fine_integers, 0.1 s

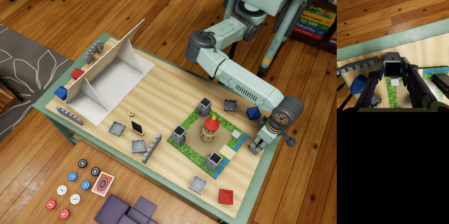R 633 322 95, 0 0 -100, 99 -13 0, 39. Base. Camera 1126 258 985, -38 -29 -88, -61 79 0
63280,32165,9484,23648,20677,47,3879,0,0,0

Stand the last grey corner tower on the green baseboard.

63304,31806,11784,22913,21490,47,2814,-6,-2,-1
